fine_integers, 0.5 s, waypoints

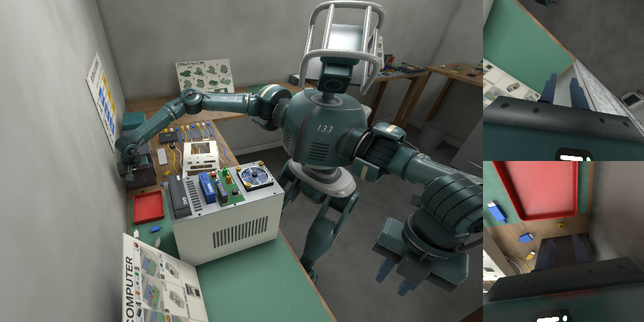R 550 -485 74, -7 -20 -98, 96 -29 0, 33. L 400 389 326, 0 0 -100, -14 99 0, 27. Base. Camera 754 350 759, -55 -57 -60, -73 68 2
55034,-48536,7404,24157,17906,-2620,3298,40035,38928,32594,2194,-31311,19,2654,0,0,0

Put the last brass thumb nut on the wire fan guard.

54801,-48387,1818,24137,17872,-2543,3298,39977,38968,32568,2198,-31306,24,2654,-4,1,0
